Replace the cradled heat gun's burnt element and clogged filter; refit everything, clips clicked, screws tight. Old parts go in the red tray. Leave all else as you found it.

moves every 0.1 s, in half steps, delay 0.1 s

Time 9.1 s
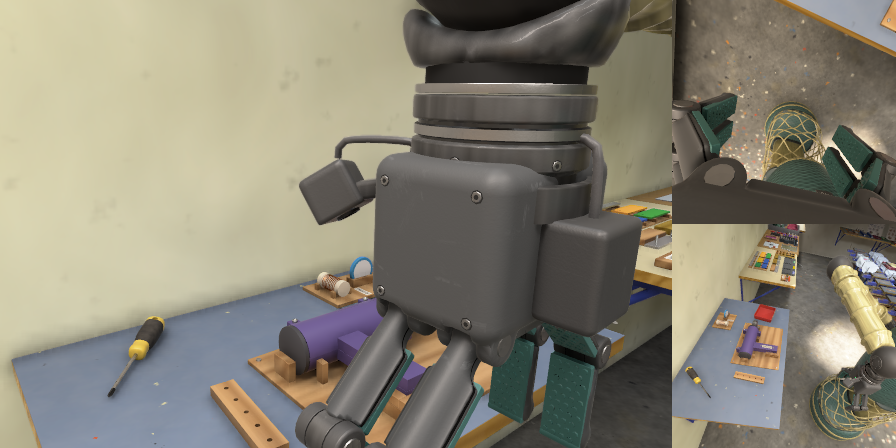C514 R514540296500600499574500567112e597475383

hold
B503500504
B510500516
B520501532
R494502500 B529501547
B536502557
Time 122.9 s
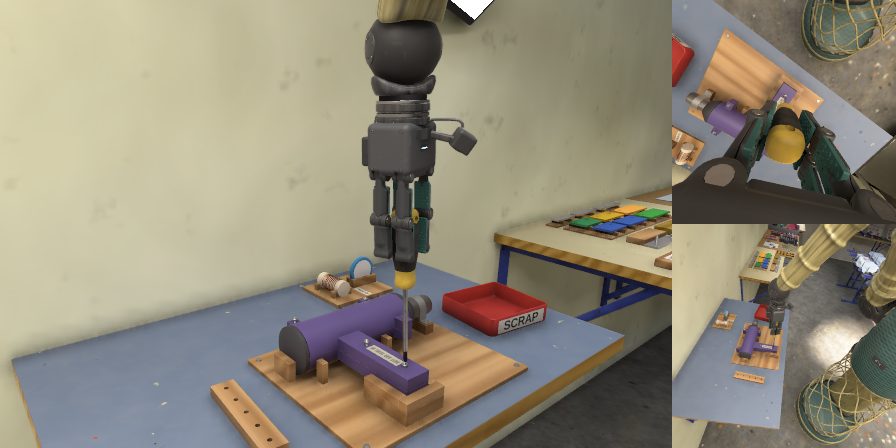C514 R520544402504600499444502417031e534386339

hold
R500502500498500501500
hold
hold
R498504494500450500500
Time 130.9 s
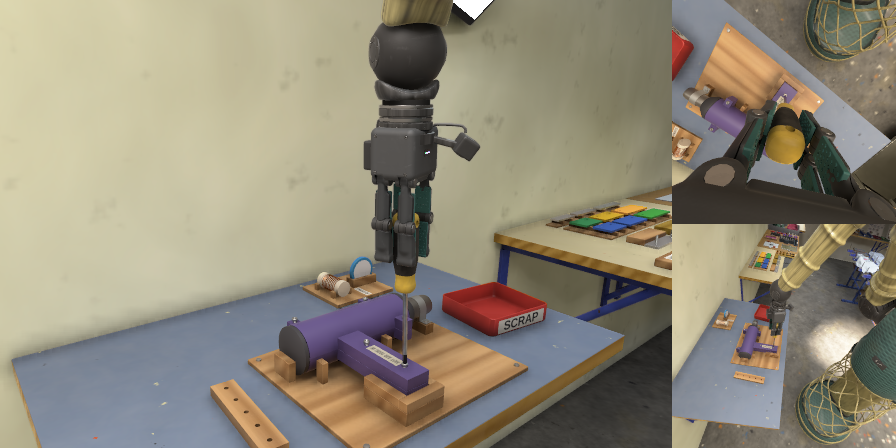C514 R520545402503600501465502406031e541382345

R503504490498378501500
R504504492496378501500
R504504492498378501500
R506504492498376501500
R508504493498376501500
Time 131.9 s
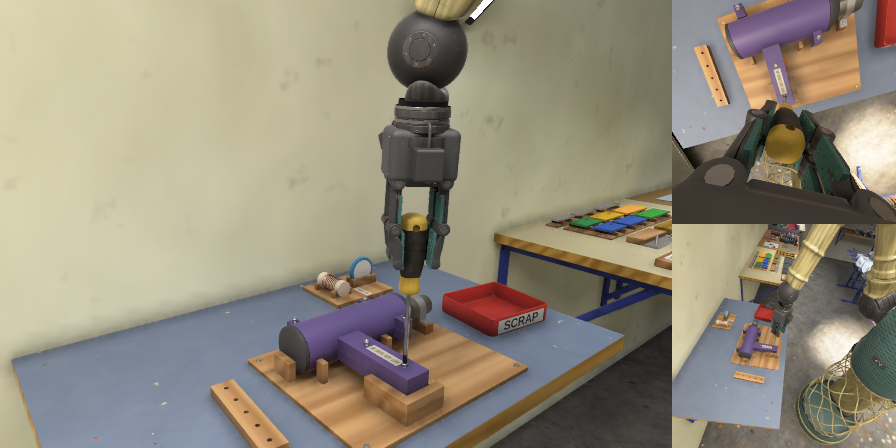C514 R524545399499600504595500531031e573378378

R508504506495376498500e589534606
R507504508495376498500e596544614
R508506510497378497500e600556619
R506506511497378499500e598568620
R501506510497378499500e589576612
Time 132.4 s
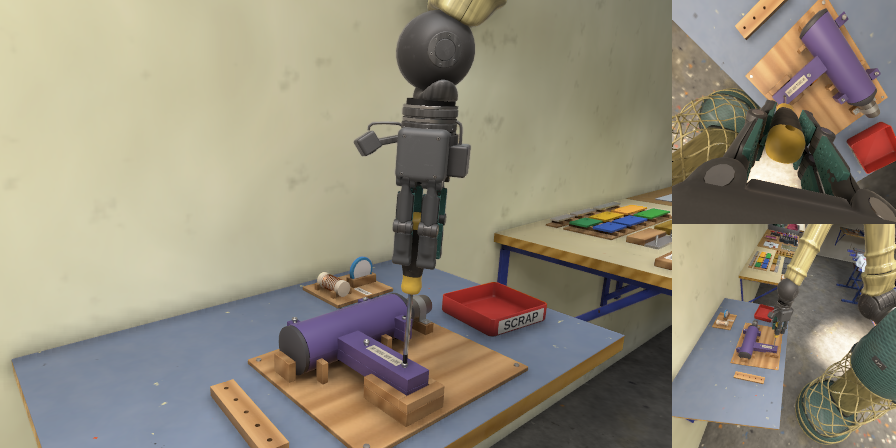C514 R526545400498600501514499599031e596388403

R497506510499378498500e577580602
R494506508499380498500e567582591
R492506507497384499500e555582582
R491506505498384501500e547578572
R490506501498384501500e537574563
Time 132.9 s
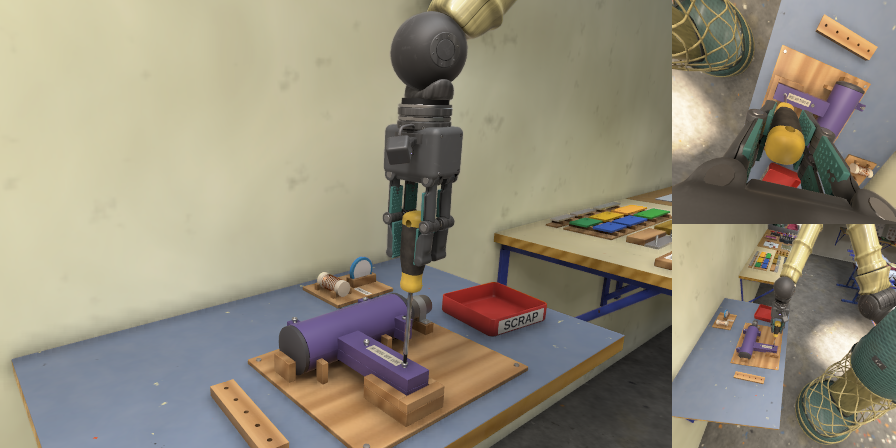C514 R525545403500600499419501558031e612407425

R491506499498386501500e528570554
R491506499497388499500e523564547
R490506497497390499500e517560541
R492506494497390499500e511556536
R493506492500388500500e510550533
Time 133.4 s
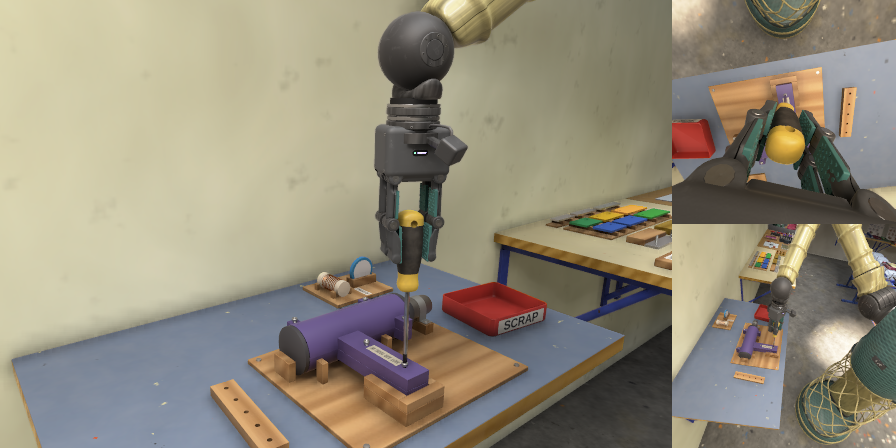C514 R522545403502600500408501460031e616421435

R495506493500402500500e508542527
R499506496497442499500e504528516
hold
hold
hold
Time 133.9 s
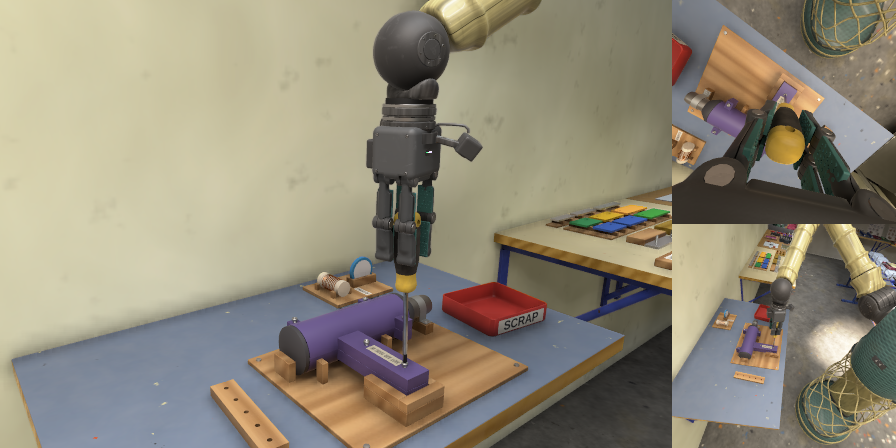C514 R521544403502600500444501417031e618426438

R501496497500500500500
R502486499500506500500
R503486501500544500500
R503492503501586502500e500468481
R505496502501606502500e496462476
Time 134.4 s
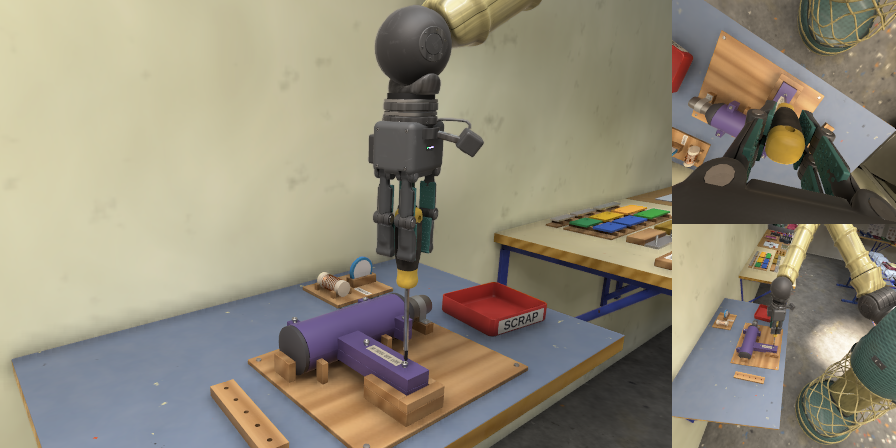C514 R522543403501600500427501432031e618422436

R507498502498610501500
R506498500498610501500e483448464
R506498498500610500500
R506498498500612500500e473440454
R507498495500614500500
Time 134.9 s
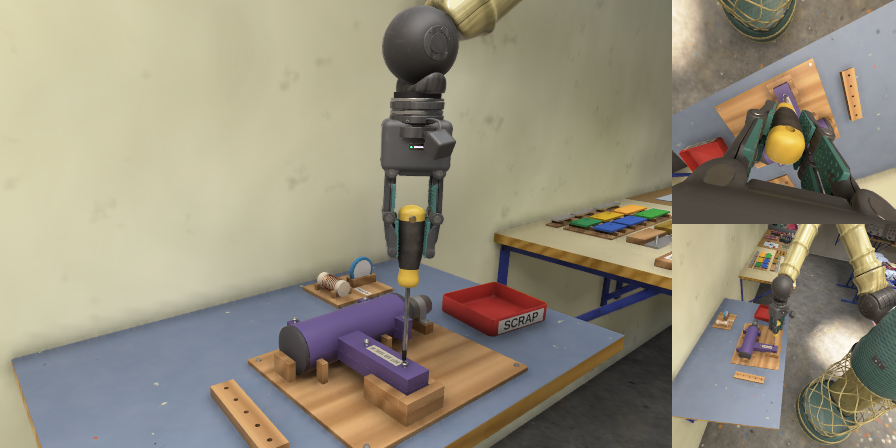C514 R523543403500600499404501527031e613408426

R506498494500616500500e462436441
R504498492500616500500e456436435
R504498492498616501500
R501498491498616501500
R501498491500616500500e430438417
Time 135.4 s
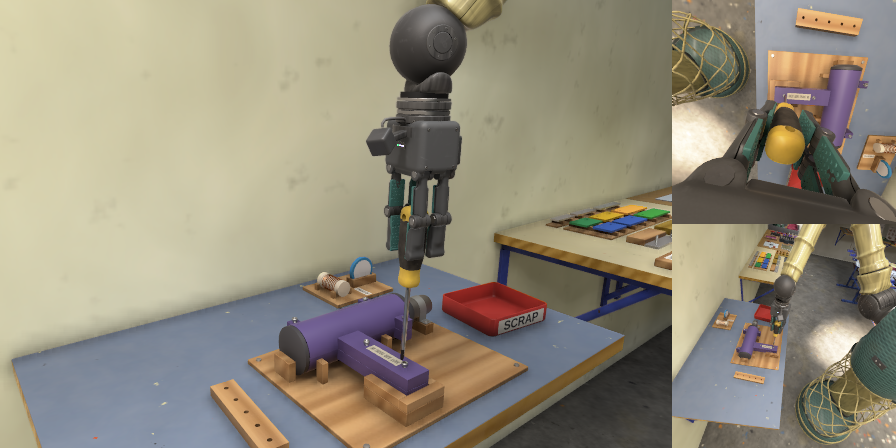C514 R525543402499600499478501598031e600391407

R499498490500614500500
R497498492500616500500
R495498493498616501500
R494498494498616501500e434474424
R494498496500614500500e436480427
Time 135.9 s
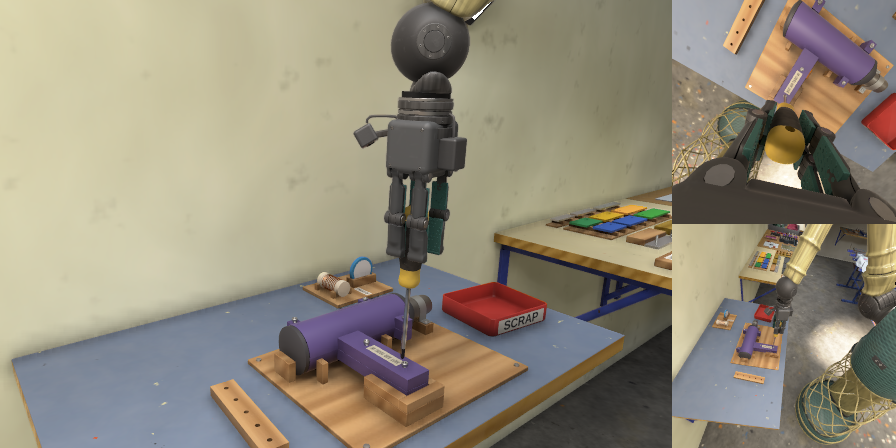C514 R524543400499600500576501565031e580379385

R493500498500614500500
R490498497501614502500
R491498499500614500500
R494498500498616501500
R495500504499616503500e449502446
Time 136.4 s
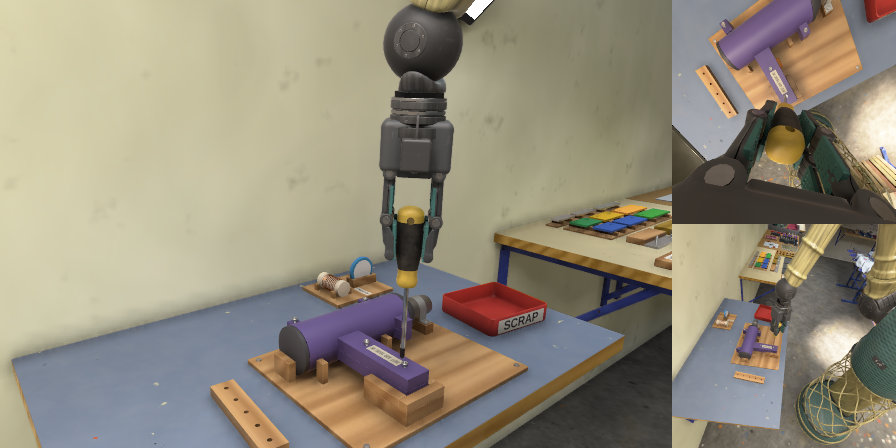C514 R522543399500600501593500464031e563377366

R495500504501614502500
R496500506500614500500e446508443
R497498503500616500500
R500498506500616500500
R500498506500614500500e441518443
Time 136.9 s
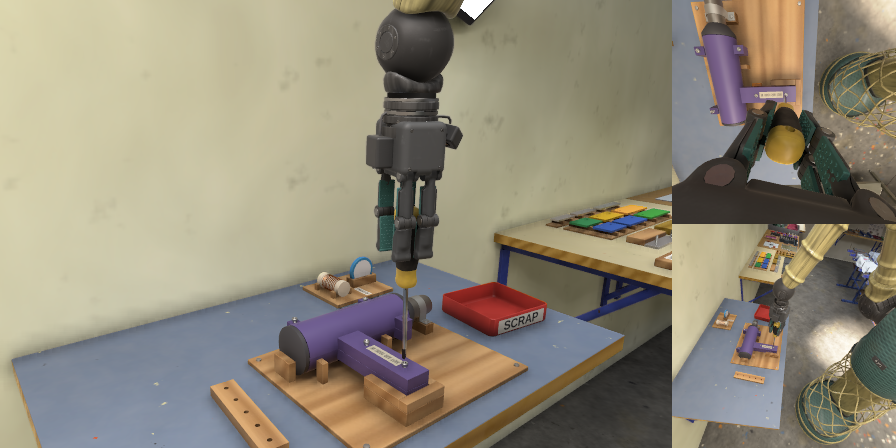C514 R521543401501600501512501401031e548379350

R500500506500600500500
R501500504501578502500
R501502502501548502500
R500504500500520500500
R500508500
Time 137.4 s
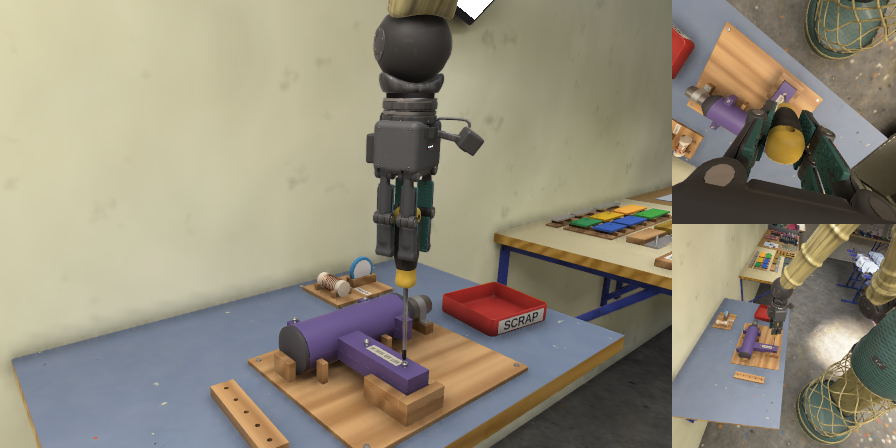C514 R521543402501600500444501417031e539383342

R500512500
R501510497
R499504498
hold
hold
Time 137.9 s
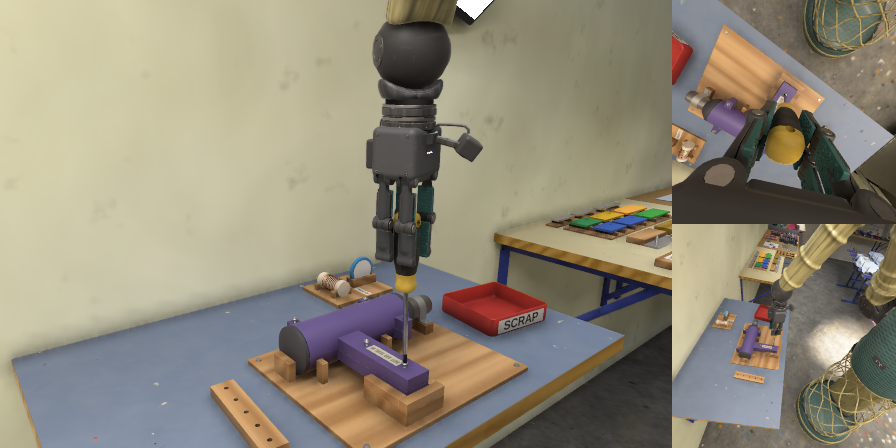C514 R521545402501600501444501417031e538384342

R499504496498450501500
R499506492500400500500
R501506491498380501500
R502504493498378501500
R502504493498376501500e571486579
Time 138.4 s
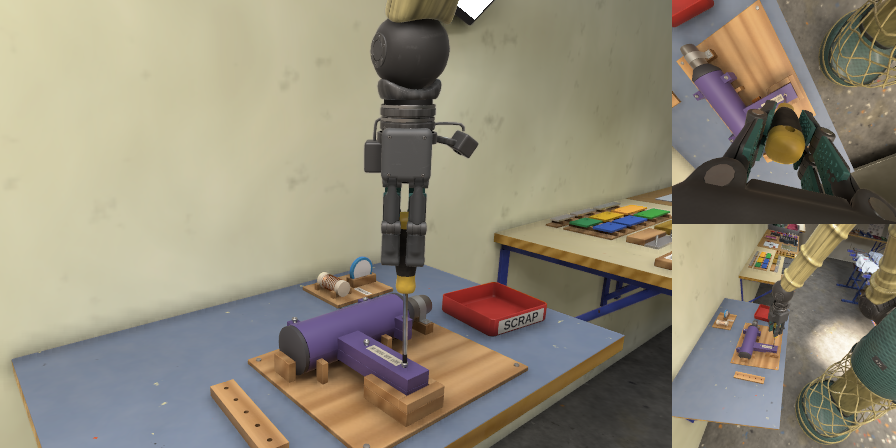C514 R521545400502600502508502400031e548380353

R504506492498376501500
R506504492499378503500
R506504494497378503500
R508504497496378501500
R508504499498376501500e571506585
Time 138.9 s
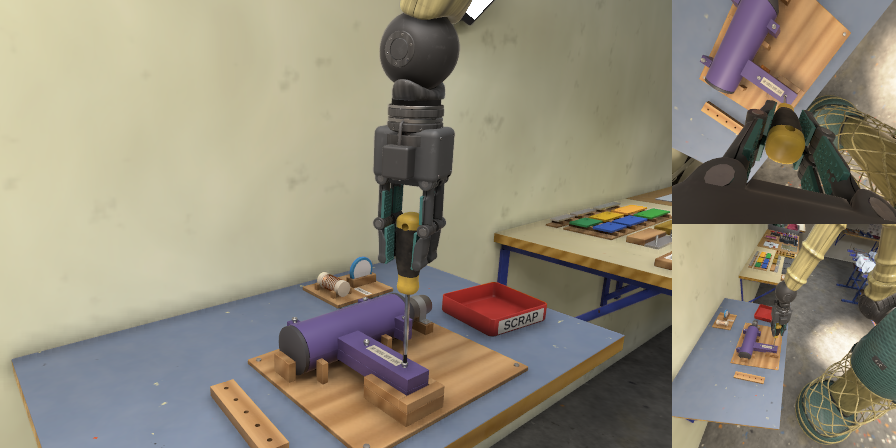C514 R522545399500600502593500464031e563377368

R508504499498376501500e575512590
R509504501496378499500e577518591
R510504503496378499500e581524596
R508504506496376499500e586532603
R506504506497376499500e589542606
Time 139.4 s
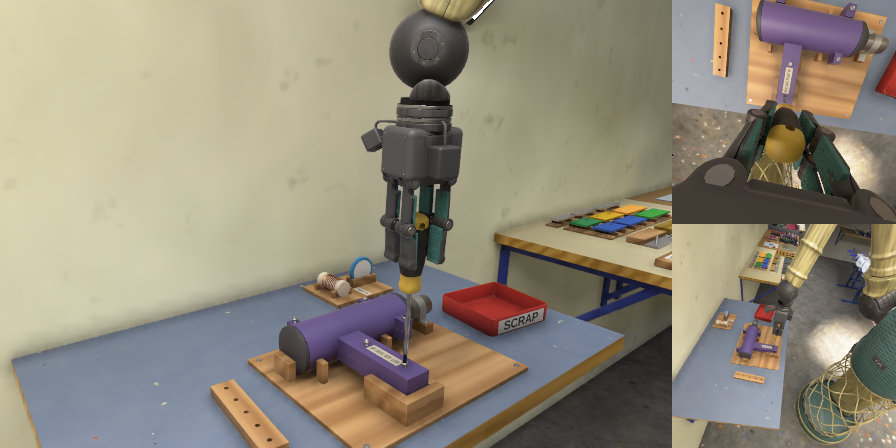C514 R524545399499600502572499569031e581381388

R505506509497378499500
R503506509497378499500
R501506510497378499500e585570606
R499506509499378498500e578576599
R496506508499378498500e569580592
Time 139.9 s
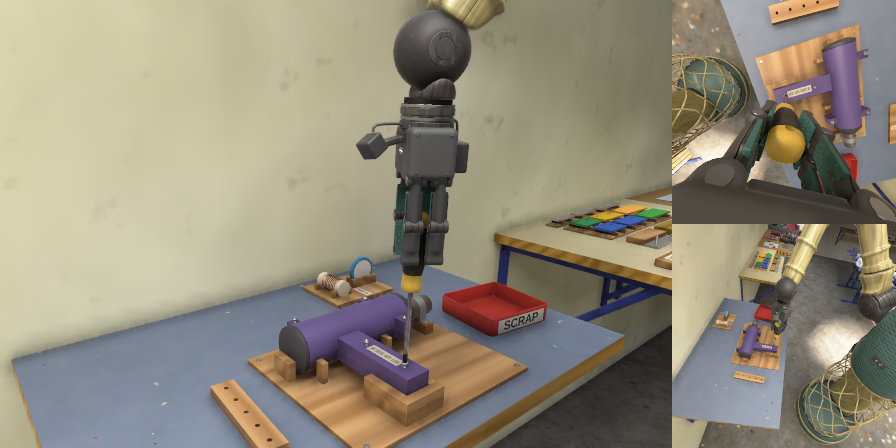C514 R525544402500600500470500595031e603396413

R494506508500378500500
R494506506500382500500e545572567
R491506503500384500500e534568558
R490506501500386500500e526564550
R491506499500388500500e523560545
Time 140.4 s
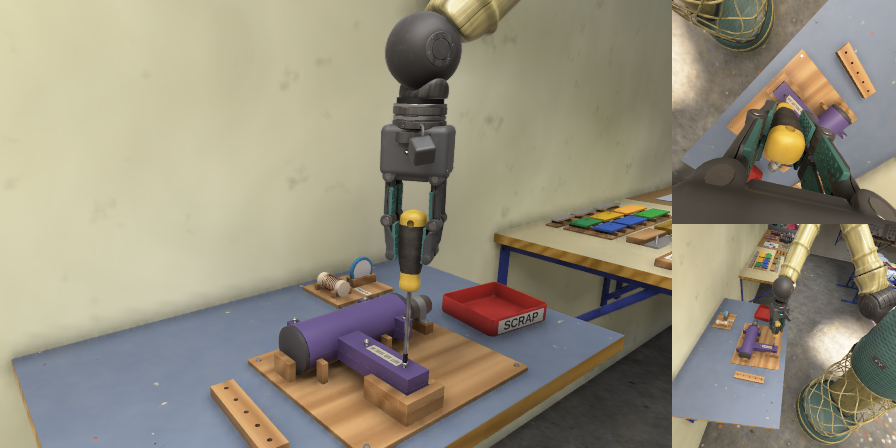C514 R523544403501600499402501517031e614413430

R493506498500390500500e521556539
R492506496500390500500
R492506494500388500500e514550533
R494506496500404500500
R497506499498448501500
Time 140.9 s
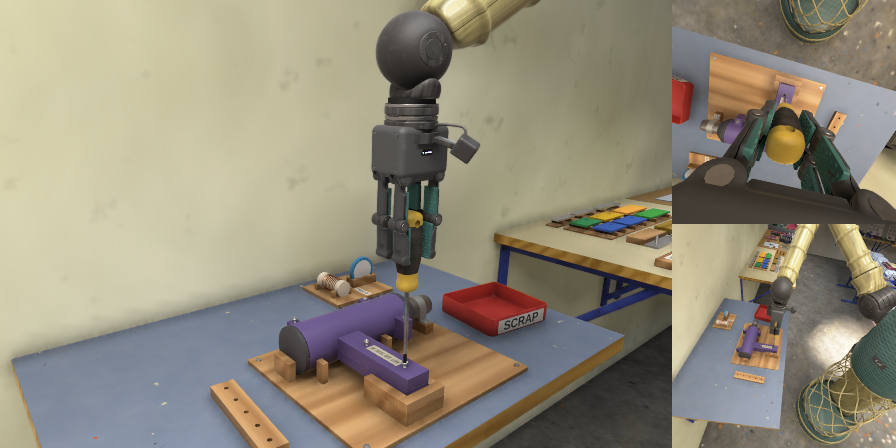C514 R521544402502600501433502426031e617425438

R500506500498484501500
R499506498501496502500
hold
hold
Re499498498
